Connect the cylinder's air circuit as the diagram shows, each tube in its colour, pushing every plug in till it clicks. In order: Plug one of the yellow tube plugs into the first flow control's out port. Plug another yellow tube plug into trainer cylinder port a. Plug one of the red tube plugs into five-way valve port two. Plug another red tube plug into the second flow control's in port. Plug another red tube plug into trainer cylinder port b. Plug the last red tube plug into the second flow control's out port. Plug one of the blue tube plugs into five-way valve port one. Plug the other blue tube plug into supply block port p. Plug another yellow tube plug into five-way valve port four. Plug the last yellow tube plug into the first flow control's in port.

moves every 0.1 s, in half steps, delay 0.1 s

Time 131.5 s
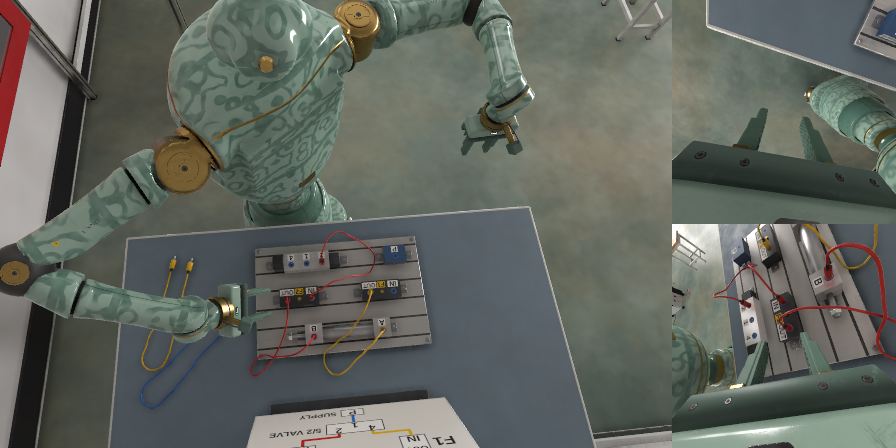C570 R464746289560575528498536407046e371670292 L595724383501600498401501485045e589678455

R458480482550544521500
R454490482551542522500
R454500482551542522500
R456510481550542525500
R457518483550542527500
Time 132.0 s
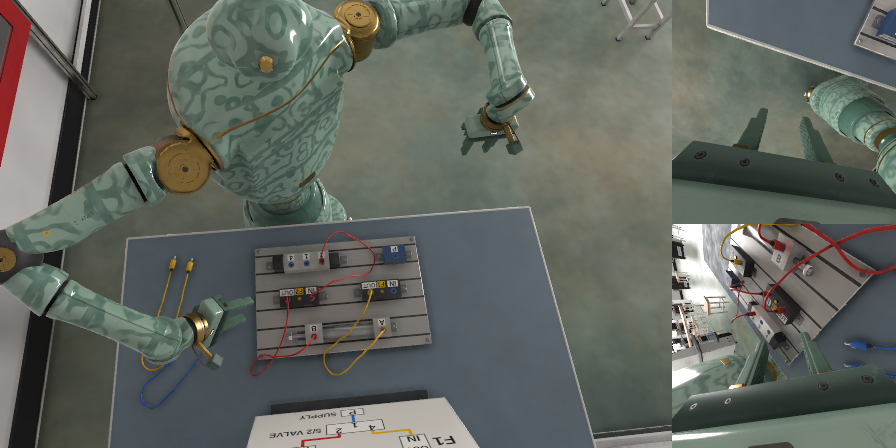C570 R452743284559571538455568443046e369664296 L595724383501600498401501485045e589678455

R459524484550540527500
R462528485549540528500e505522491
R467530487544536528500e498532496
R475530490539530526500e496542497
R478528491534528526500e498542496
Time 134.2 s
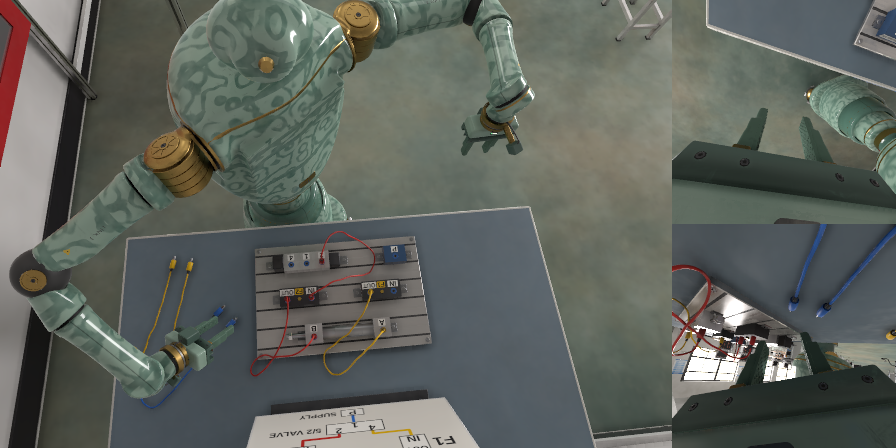C570 R437759278555562556417535543046e371682293 L595724383501600498401501485045e589678455

hold
R497502499501500506500
R497504499497500512500
R498508501486500527500
R496512502477502540500e488486508
R497512499471504542500e495482503
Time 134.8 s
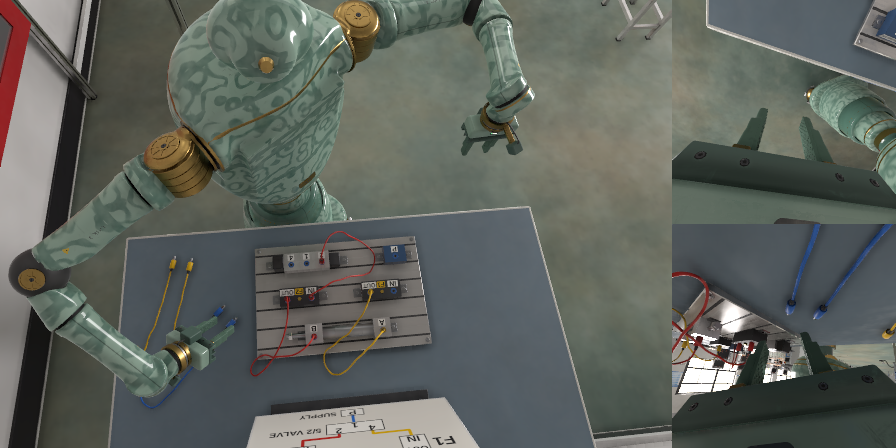C570 R436761278545573551412525542046e370681294 L595724383501600498401501485045e589678455

R499514498474504534500e499488498
R498512496488504521500e506494493
R497512499508504507500e516496482
R498512501530504497500e533496467
R499512503542504491500e546502456
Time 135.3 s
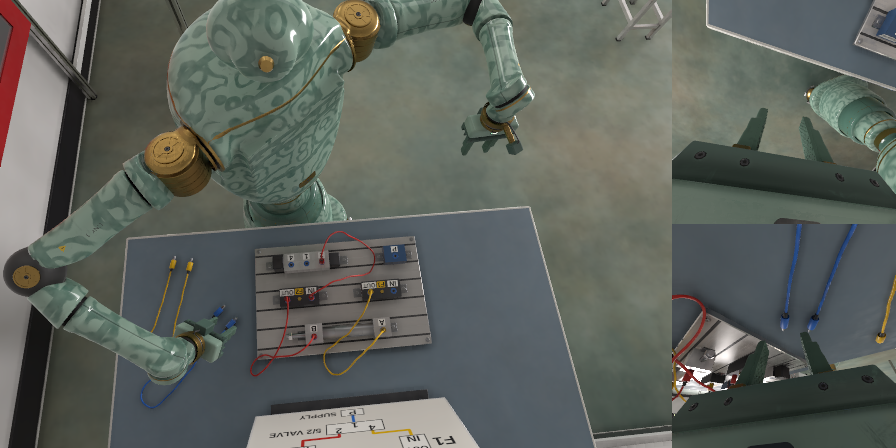C570 R435764278530585545410509543046e373679290 L595724383501600498401501485045e589678455

R500510500540504490500e550506456
R501508502533502495500e546514467
R501504502520502500500
R499504503509500500500
hold
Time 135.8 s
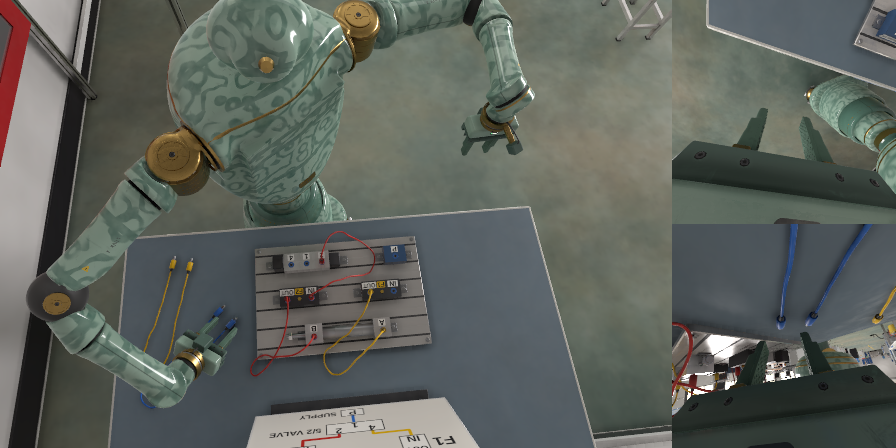C570 R436767278535567565412500547046e382681283 L595724383501600498401501485045e589678455

hold
hold
hold
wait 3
R503508505500502500488
R503518507
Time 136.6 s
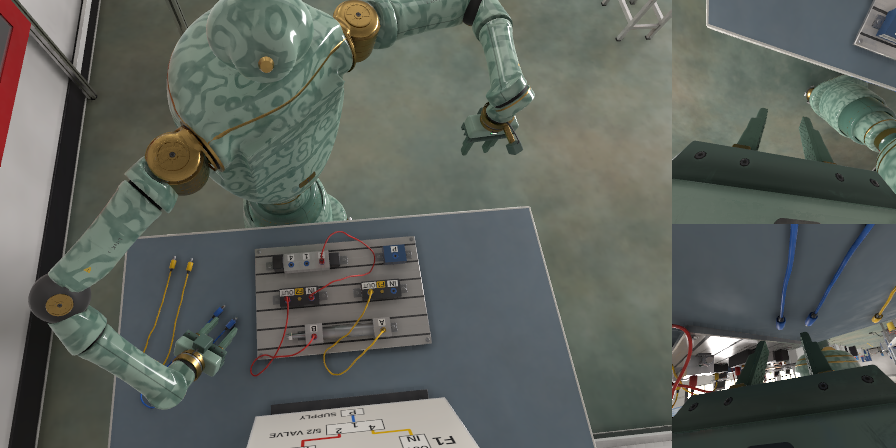C570 R436767278535567566412500547046e383681282 L595724383501600498401501485045e589678455

R503522507500502500500
R502520504e503512501
R501520502e503514501
R499520503e507512497
R501514502e505510497
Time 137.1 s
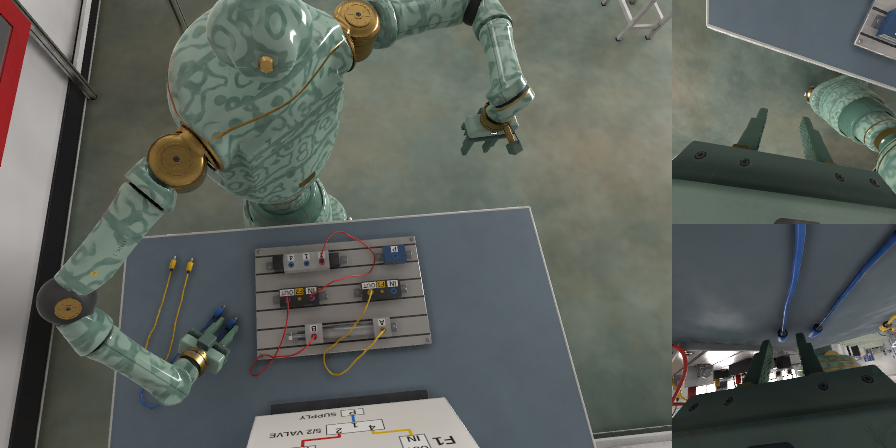C570 R436773279536567566412500548034e384684281 L595724383501600498401501485045e589678455

R500510500
hold
hold
R498500501500500500466
hold
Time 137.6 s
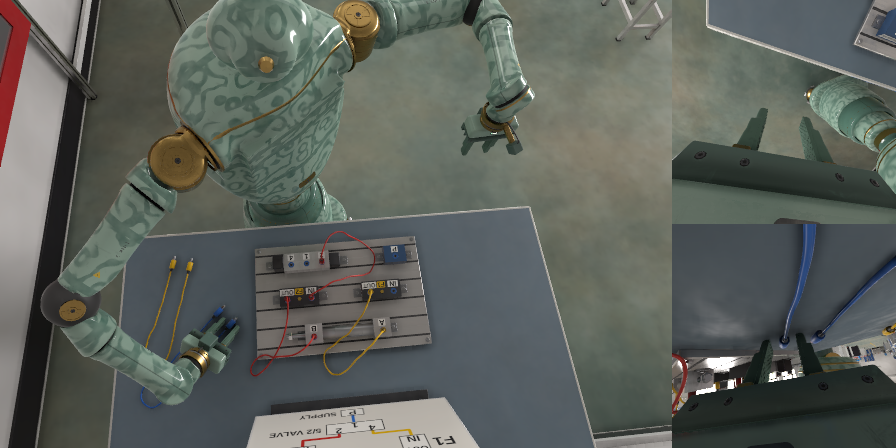C570 R436775279536567566412500548029e385685281 L595724383501600498401501485045e589678455

hold
hold
hold
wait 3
R501492502
R503484501
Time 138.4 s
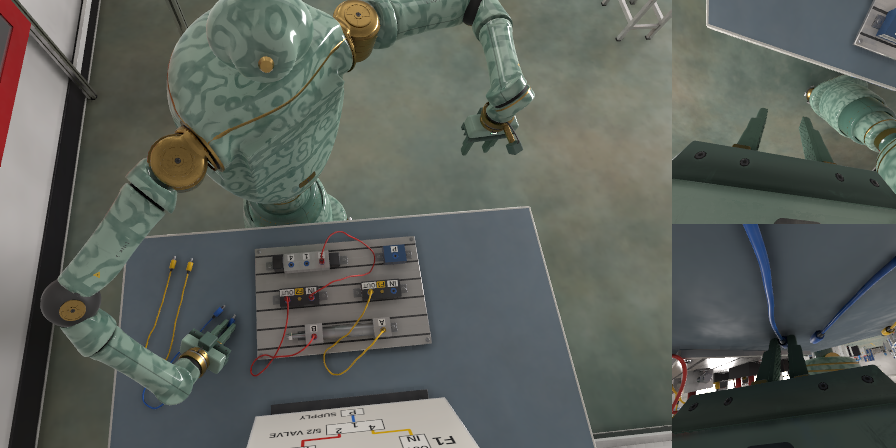C570 R436775279536567566412500548012e385685281 L595724383501600498401501485045e589678455

R503468501
R504454505496496497500
R511442510491488486500
R519436517487478477500
R526434523482466467500
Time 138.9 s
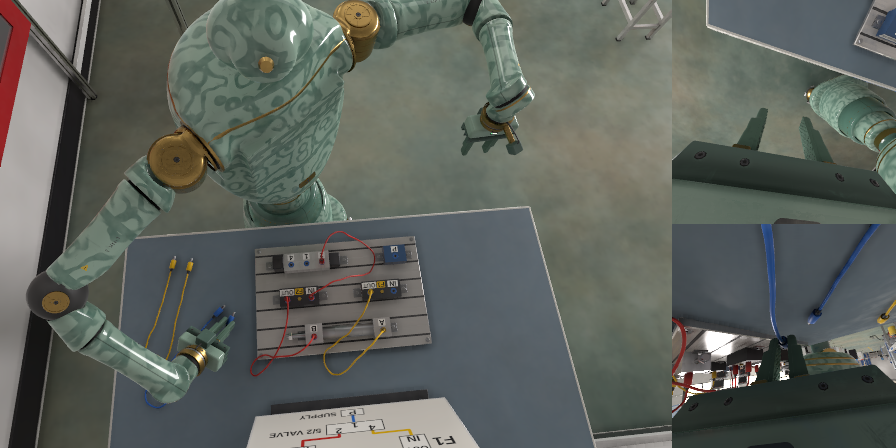C570 R438763281536568564410508542012e378680285 L595724383501600498401501485045e589678455

R533438527475458457500
R540444532471454454500
R543450535471452452500
R546456536471452454500
R549460539471452454500
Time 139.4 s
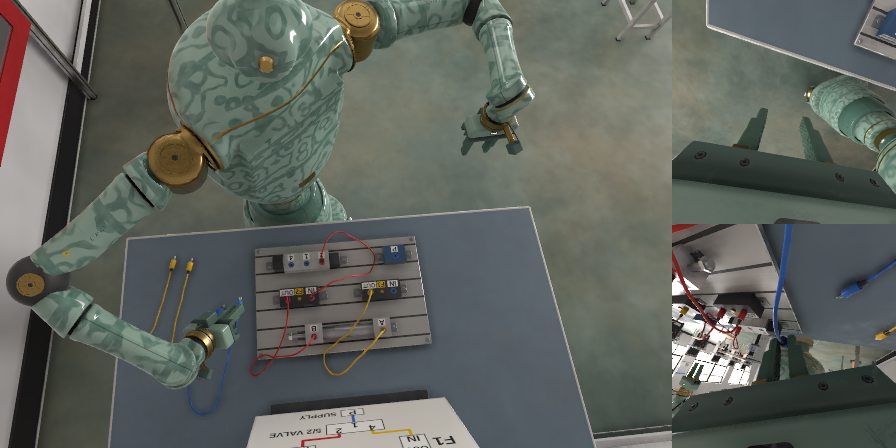C570 R449748289537569562413550496012e374676289 L595724383501600498401501485045e589678455

R551466542470452455500
R552470544470452455500
R555476545470450455500
R556480544470450455500
R557486546468450456500
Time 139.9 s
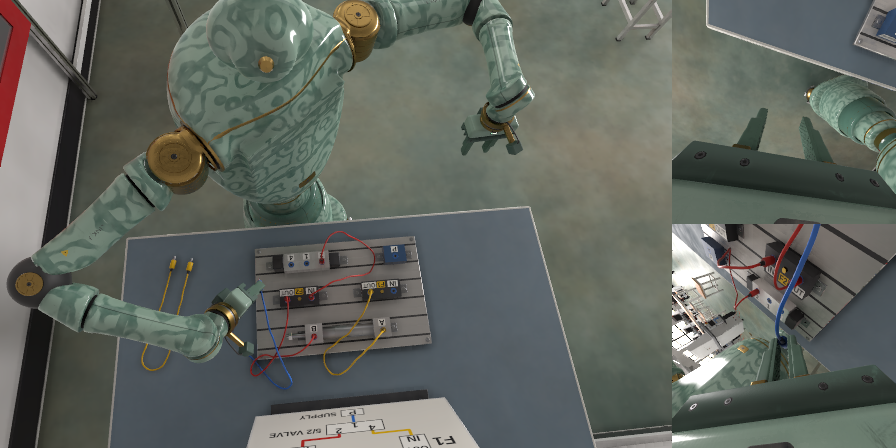C570 R463740300539571559454570445012e377677286 L595724383501600498401501485045e589678455

R555490547468450456500
R555496547468450456500
R557502546469450457500
R556512544467450458500e551514467
R549524539467452458500
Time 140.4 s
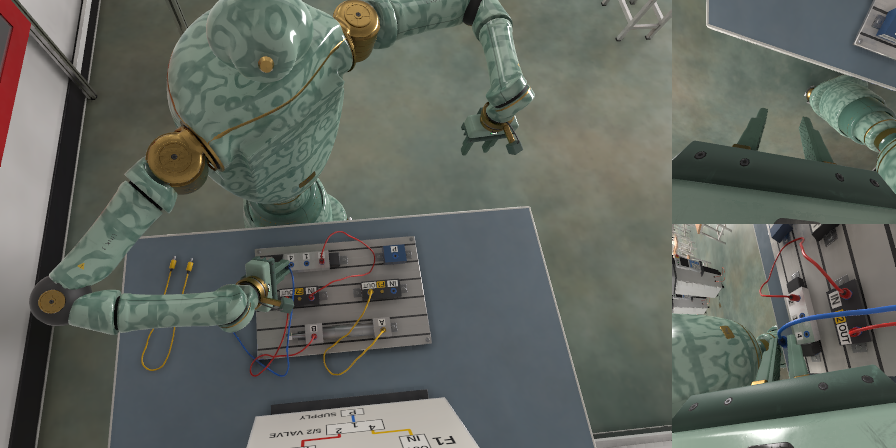C570 R478739312540572556510557419012e386680280 L595724383501600498401501485045e589678455

R536536529467450458500
R520546519468450460500
R508546507469454462500
R501542502470458465500
R498534501477468475500
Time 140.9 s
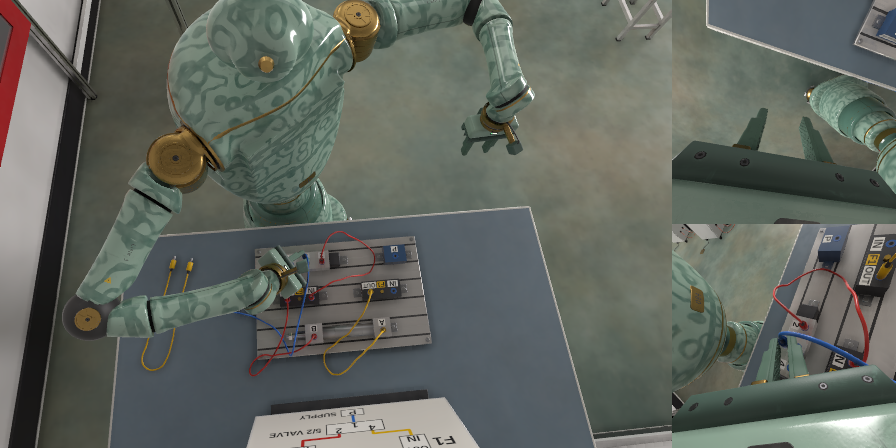C570 R486749318543573553563518424012e396686275 L595724383501600498401501485045e589678455

R498526501484480485500
R498516501492490493500
R498510501
hold
hold
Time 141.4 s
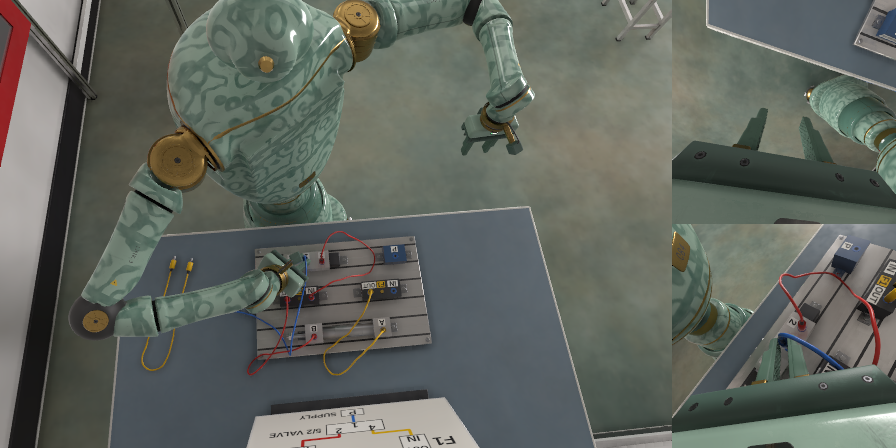C570 R486756318543574551576500436012e396689275 L595724383501600498401501485045e589678455

hold
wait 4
R500502500
R502506499
R502510499
R500510500
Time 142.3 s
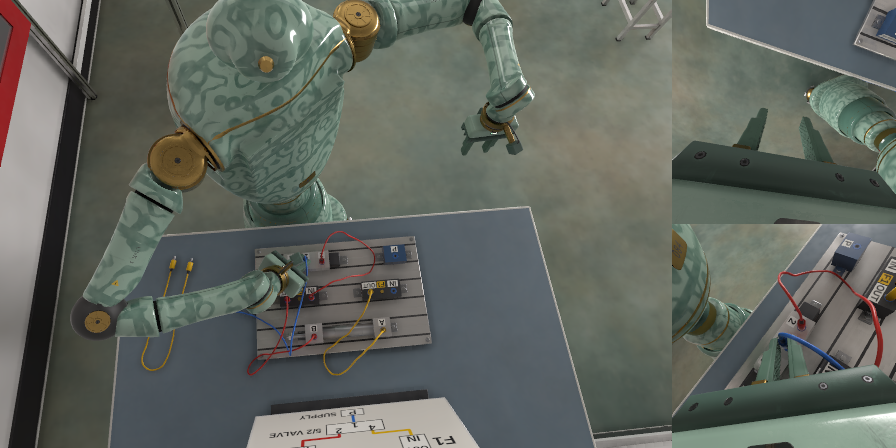C570 R486757318543574551576500435012e397690275 L595724383501600498401501485045e589678455

R500510500
R500510500
R500510500
R498512501
R498512501
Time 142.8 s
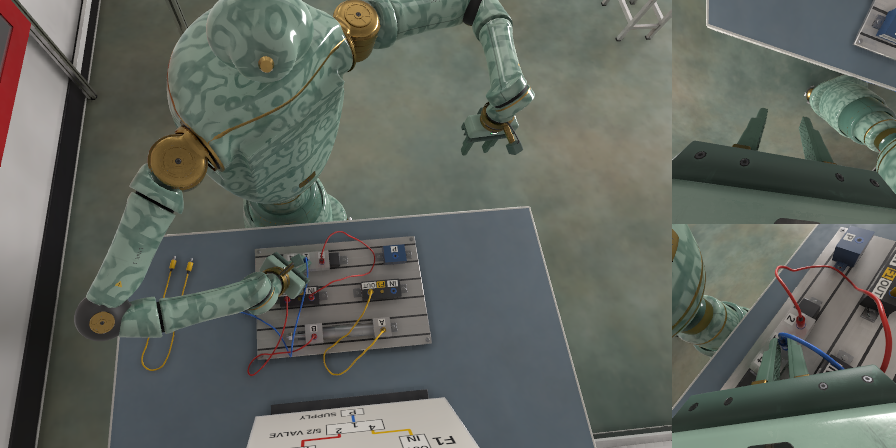C570 R486760318543574551576500435012e398691275 L595724383501600498401501485045e589678455

R500510500
R500514500
R500516500
R500518500
R500522500
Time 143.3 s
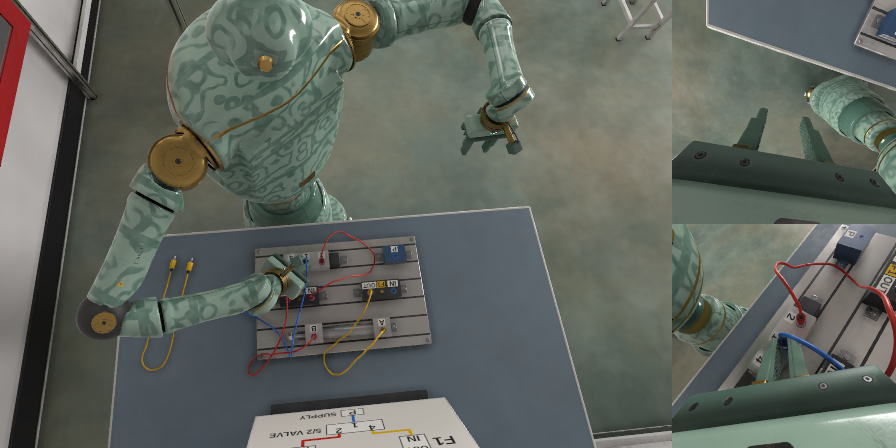C570 R486761318544573552576500435012e398692275 L595724383501600498401501485045e589678455

R498524501
R498528501
R498528501
R498530501
R498534501
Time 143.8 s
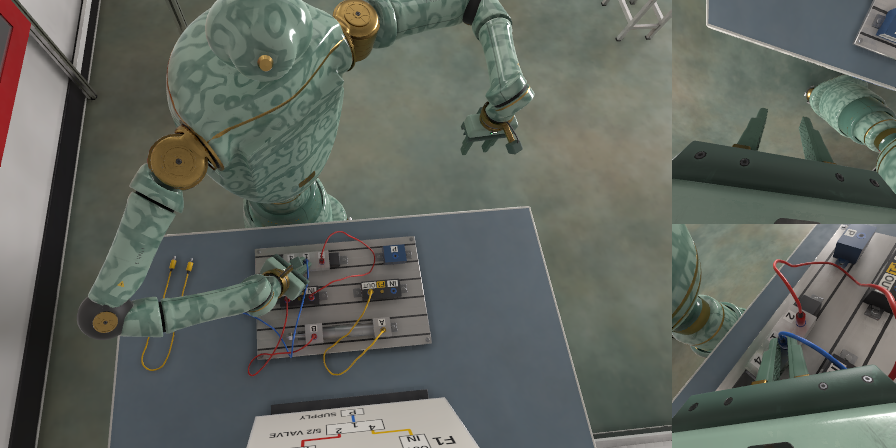C570 R487763318545572552576499435012e398693275 L595724383501600498401501485045e589678455

R498538501
R501500497500500500500
hold
hold
L498498501
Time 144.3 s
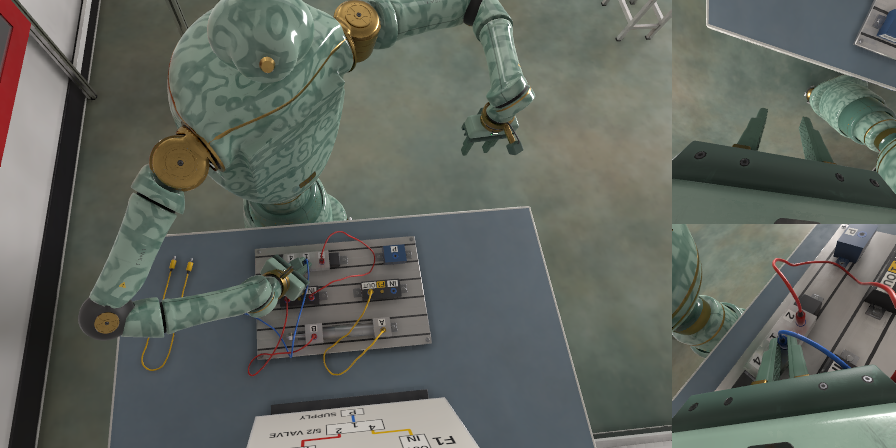C570 R487763318545572553576500435012e398693276 L595724383501600498401501485045e589678455

hold
hold
R501498497500500500512
hold
R500498500
hold
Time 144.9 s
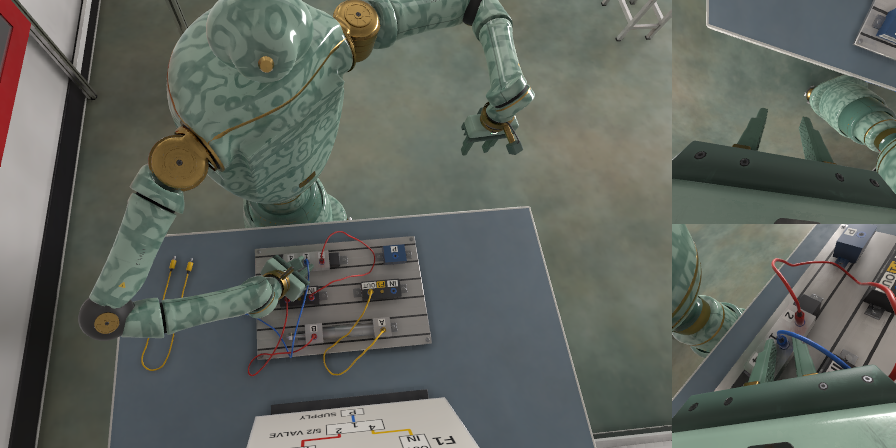C570 R487763318545572553576500435024e398693275 L595724383501600498401501485045e589678455

R498498501
R493490494
R490482487
R490480489
R492476493
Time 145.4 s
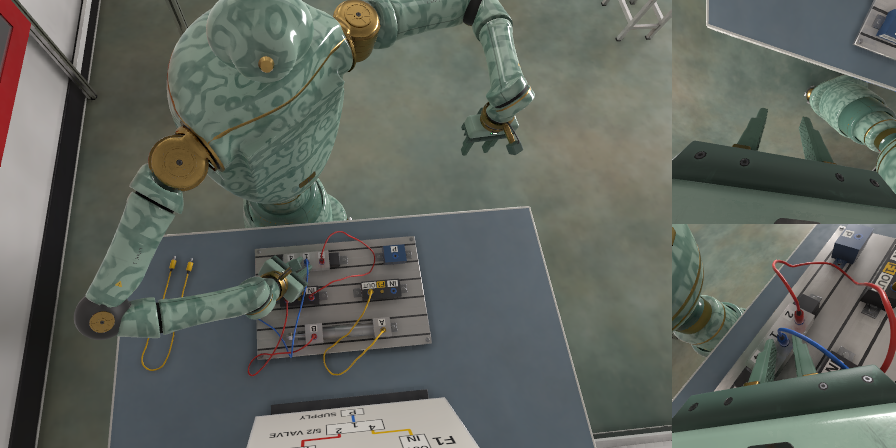C570 R485761316545572553576500435024e395691276 L595724383501600498401501485045e589678455

R487460491500502504500
R478446482502502513522
R466440476503504530500
R454442473504508545500
R445450468502512555500
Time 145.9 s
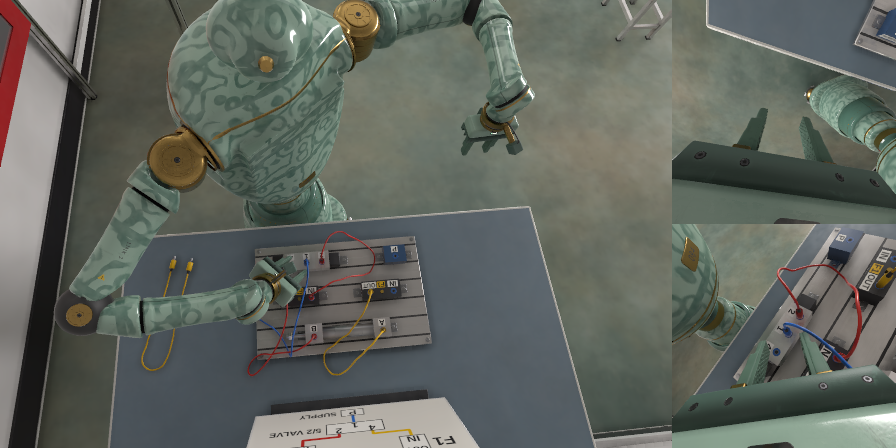C570 R479748312535578553573512433046e391683277 L595724383501600498401501485045e589678455

R435460466500512560500
R427474464496514562500
R425488463492514562500
R422500462489516561500
R422510462485516562500
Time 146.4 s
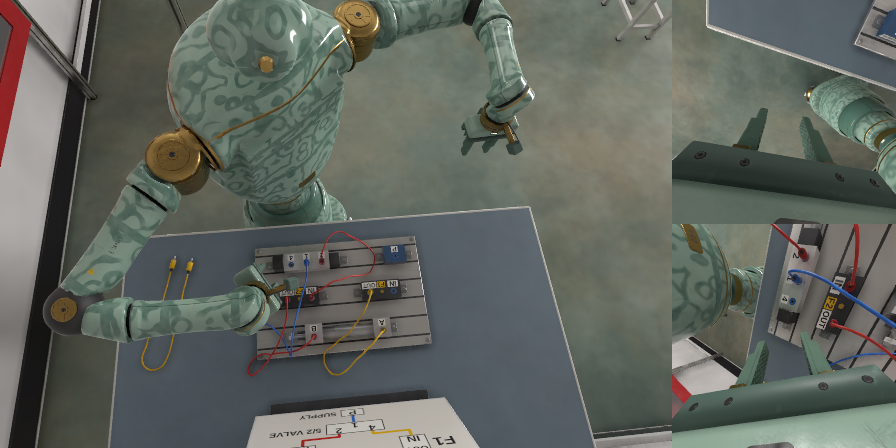C570 R461740302496588548547543423046e392679276 L595724383501600498401501485045e589678455

R422520466482516560500
R425528467476514558500e522496490
R428536470474514557500
R433544470471514556500
R439552474468512555500
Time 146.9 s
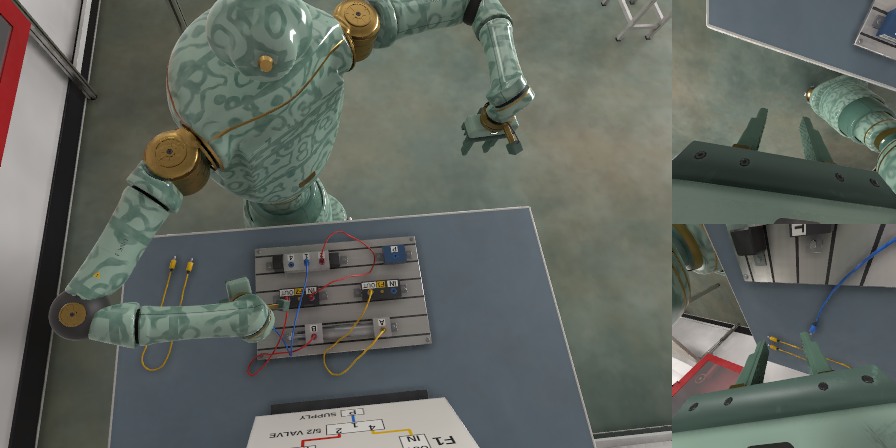C570 R441747294456583535510543410046e397679274 L595724383501600498401501485045e589678455

R445556477463510553500
R459554484461510549500
R472550489462508545500
R483544493466504536500
R491536495474502525500
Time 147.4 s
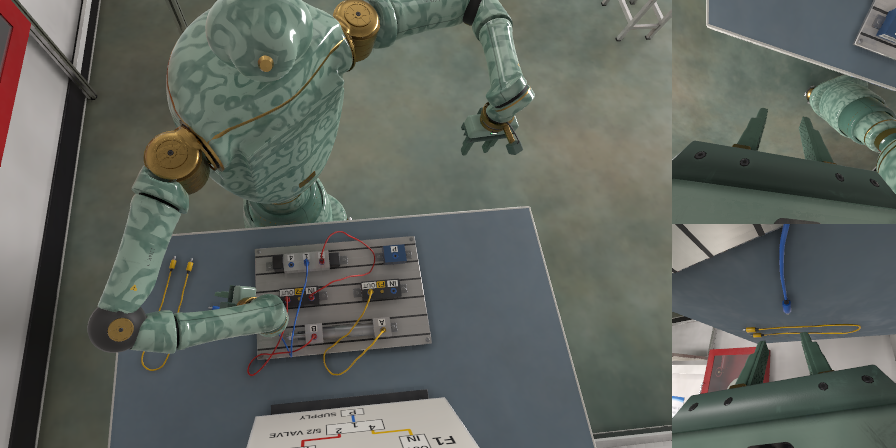C570 R429762289424563516488511401046e415686269 L595724383501600498401501485045e589678455

R496524500485500514500
R498514501
hold
hold
hold
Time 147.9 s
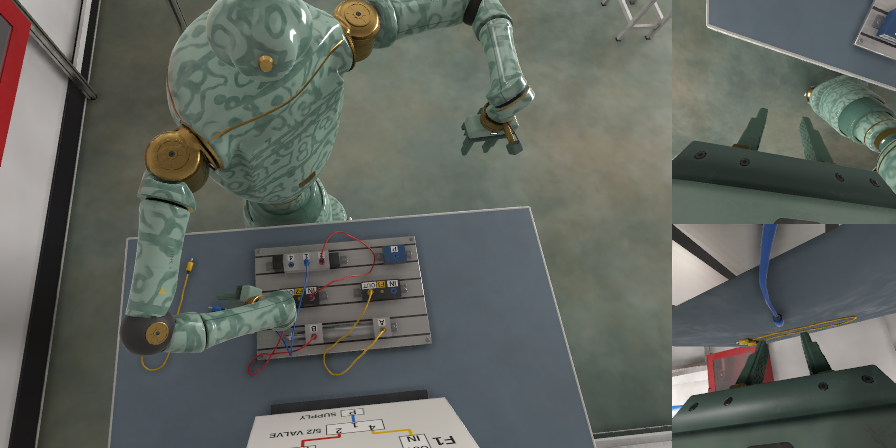C570 R428767288418557511487500401046e420688269 L595724383501600498401501485045e589678455

hold
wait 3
R495510503500502500484
R488520503
R488522503500502500500
R492522502
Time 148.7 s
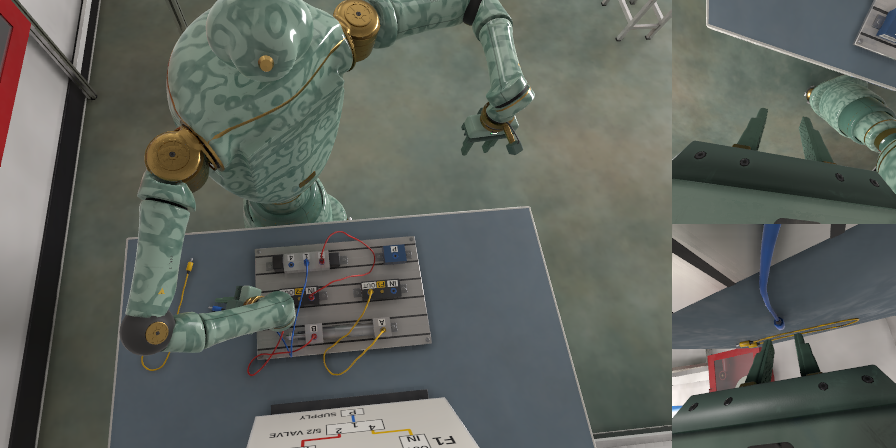C570 R427769289419557511486500401030e419691269 L595724383501600498401501485045e589678455

R496522502
R498520501
R500514500
R500510500
hold
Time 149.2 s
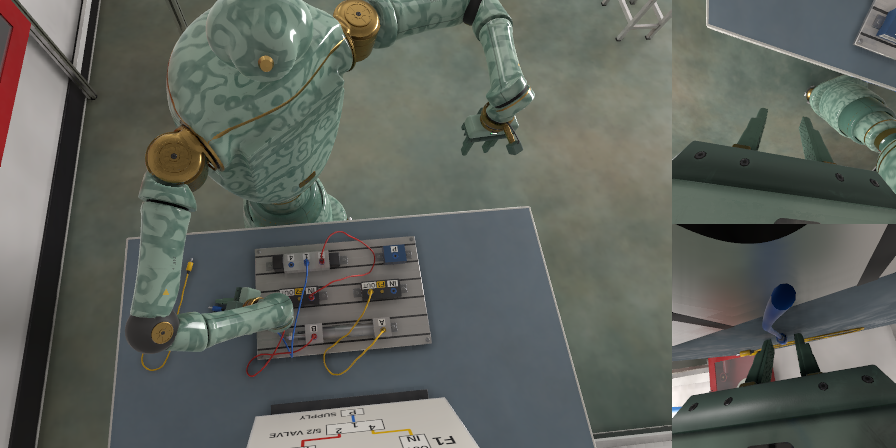C570 R426774289419557512486500401030e420693270 L595724383501600498401501485045e589678455

hold
R500500500499500498470
hold
hold
hold
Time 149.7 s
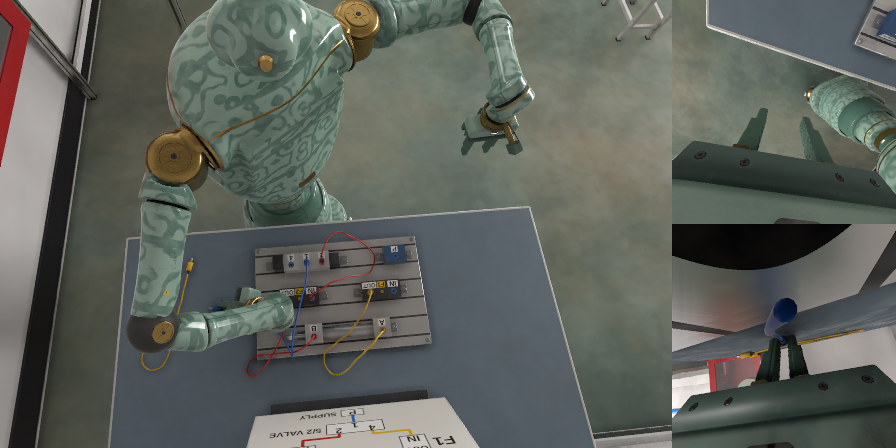C570 R426775289419557511486500401012e420694270 L595724383501600498401501485045e589678455

hold
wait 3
R500488500
R503472501
R514446507502500499500
R531424510503500496500
